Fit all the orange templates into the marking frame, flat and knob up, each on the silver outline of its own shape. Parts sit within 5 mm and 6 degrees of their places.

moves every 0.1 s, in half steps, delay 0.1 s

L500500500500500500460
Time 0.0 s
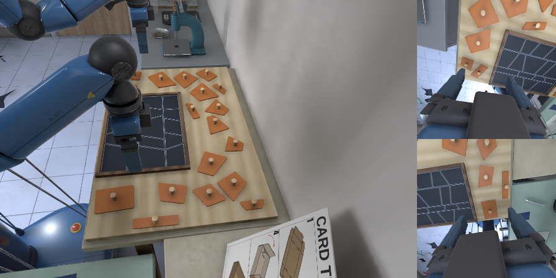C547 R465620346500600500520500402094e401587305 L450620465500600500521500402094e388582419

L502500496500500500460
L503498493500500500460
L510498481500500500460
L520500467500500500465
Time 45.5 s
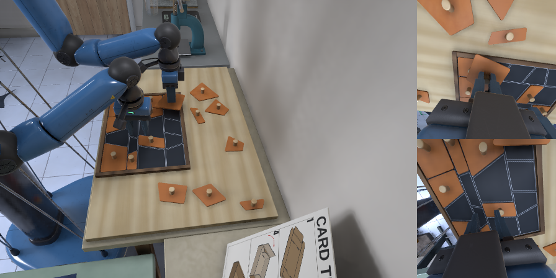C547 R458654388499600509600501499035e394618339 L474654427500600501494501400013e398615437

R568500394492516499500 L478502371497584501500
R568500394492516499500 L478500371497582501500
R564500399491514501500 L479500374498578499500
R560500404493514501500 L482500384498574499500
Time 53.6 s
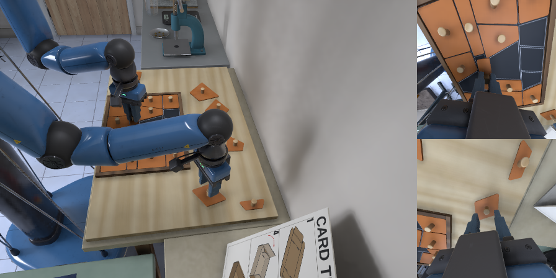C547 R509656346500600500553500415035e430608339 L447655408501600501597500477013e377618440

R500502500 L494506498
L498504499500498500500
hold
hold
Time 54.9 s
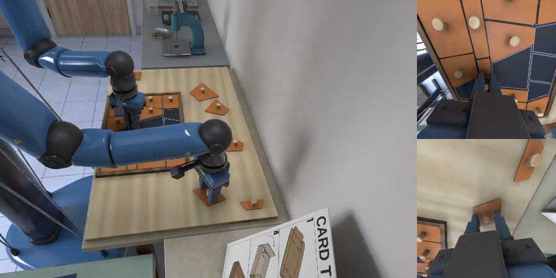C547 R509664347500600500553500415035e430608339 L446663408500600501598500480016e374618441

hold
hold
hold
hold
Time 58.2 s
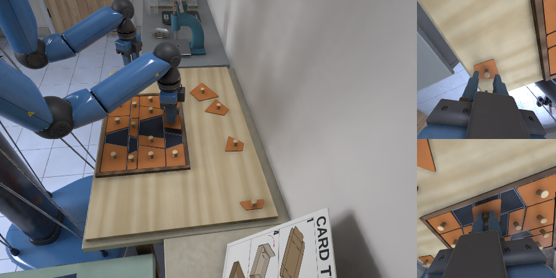C547 R478658411500600500498500400014e417610360 L432660484500600500453500412034e368618439

R500528500 L498528499
R502520501 L500520500
R504512500500500500521 L500512500501500498465
hold
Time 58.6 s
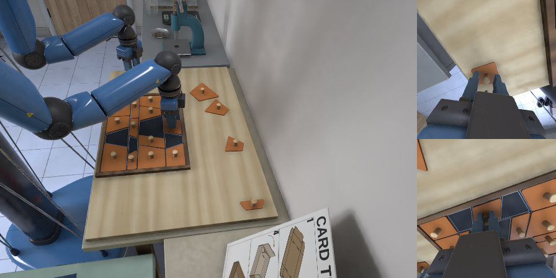C547 R478663411500600500499500400014e417610360 L432665484500600500453500412034e367618439

hold
hold
hold
hold
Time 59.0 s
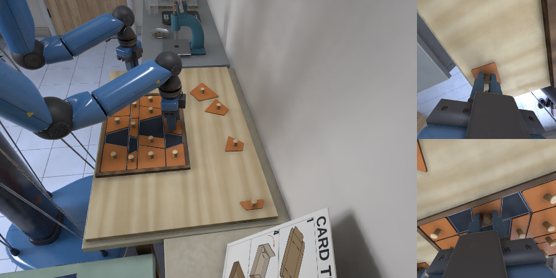C547 R478663411500600500499500400035e417610360 L432665484500600500453500412014e367618438

R500498500 L500498500
R500490500 L500486500
R500478500 L501474498
R507470499 L506464492500494500500
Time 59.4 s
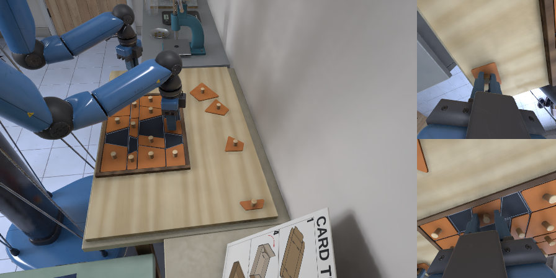C547 R479660411500600500499500400035e417610360 L432661483500600500454500411014e367618439

R518468494501500498500 L514460482499484502500
R543472486502496496500 L537464455499462502500
R567480476500494496500 L556474428500440500500
R581488473500494496500 L568486411498428499500
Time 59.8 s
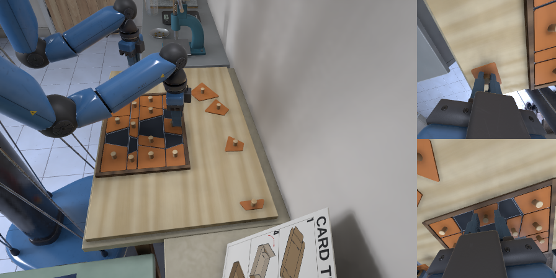C547 R487655408503600500501500400035e422608361 L439654474500600501479501402014e370618441

R583496472500494496500 L572494407498422499500
R586500471500494494500 L572500407498420499500
R587500469500492494500 L573500405498418499500
R589498470500492494500 L574500403499418497500
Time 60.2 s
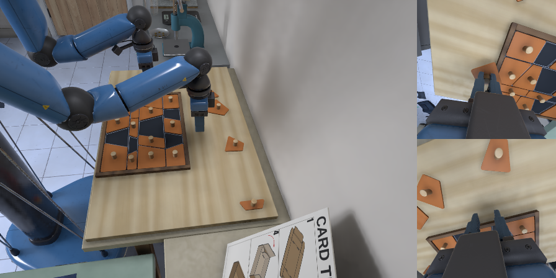C547 R506655402506600501506500400035e433602362 L455654454500600501538501408014e379618443

R590498471500494494500 L577500400499416497500
R589500470500494494500 L576500402496416498500
R576502474500494494500 L566502415496428498500
R561504480500494494500 L553504431498442499500
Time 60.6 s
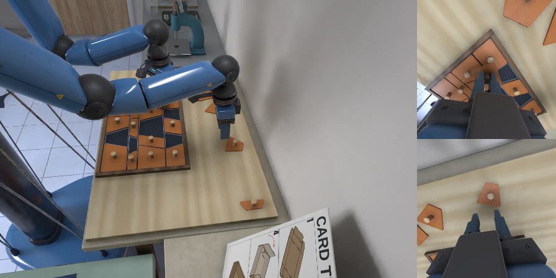C547 R525655395510600501511500401035e446592362 L470654433500600500583500445014e393616440

R540506488 L535506454498460499500
R520506493 L519508475499478497500
R507504499 L507506490
L501504498500498500500
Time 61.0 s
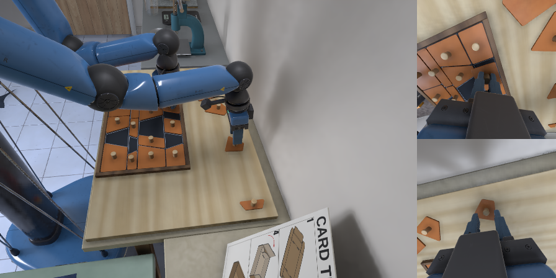C547 R531656393511599502513500401035e451588362 L476655426501600500593499463014e398614438

hold
R500500500 L500500500
hold
hold
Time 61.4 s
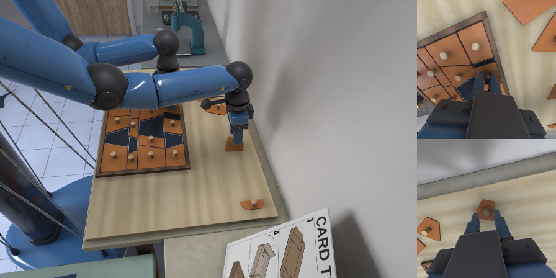C547 R531656393512599502512500401035e451588362 L476656426500600500593500463014e398614438

R500512500500498500500 L497510501
R499524502 L497524501
R499528502 L499530502
R502528501501500498500 L500528500
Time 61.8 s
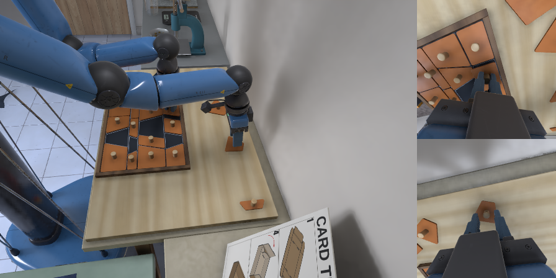C547 R531661394511599502513500401035e452586362 L476660426500600500593500463014e398615438

R502520501 L500520500
R500510500500500500465 L500512500500500500521
hold
hold
